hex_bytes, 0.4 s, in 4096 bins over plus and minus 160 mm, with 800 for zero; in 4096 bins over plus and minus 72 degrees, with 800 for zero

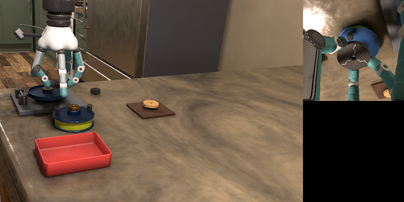R -223 292 888, 0 100 0, 77 0 64, 45, tips 0 -30 146, 90 -29 145, 18 25 146, -18 25 146, -95 -31 143. Base. Camera 421, 3 34 94, 100 -10 0

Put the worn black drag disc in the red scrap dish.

3706E792E800802858CF3800800800800800800800800800800800800800800800800800800
